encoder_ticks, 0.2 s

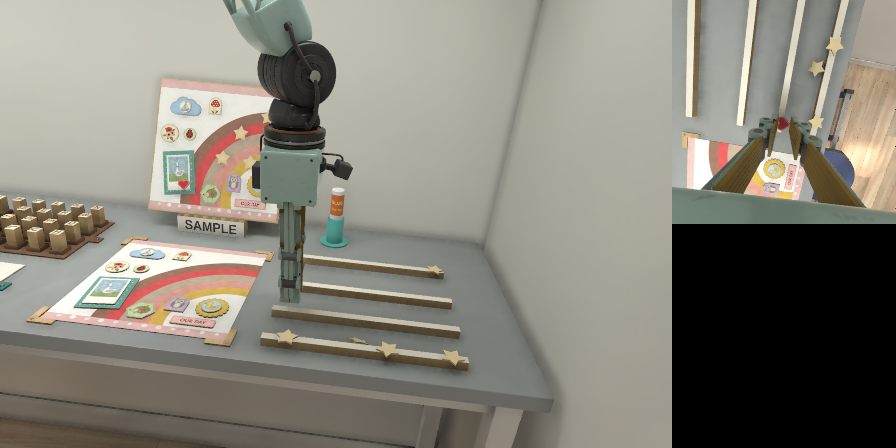R joints 55 39 109 -1 30 35, 454 -602 71, 1 -2 -100, -100 -2 -1, 23. Torso joints 121. Camera -198 -687 464, 92 3 -39, 6 -99 8
2670,2491,3293,2041,2392,2445,23,121

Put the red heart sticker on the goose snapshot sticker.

2644,2469,3349,2048,2376,2454,19,121
